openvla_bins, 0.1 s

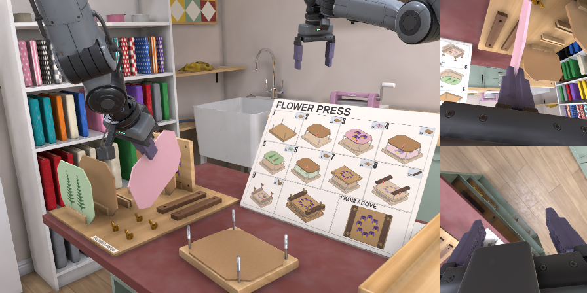R 294 -262 1267, 3 91 41, 97 -13 21, 94. L -155 10 876, 23 53 81, -88 -25 41, 2. Base. Camera 1286, -4 -97 -26

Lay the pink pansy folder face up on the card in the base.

128 128 128 128 128 128 255 135 132 117 139 146 139 0 128 128 128
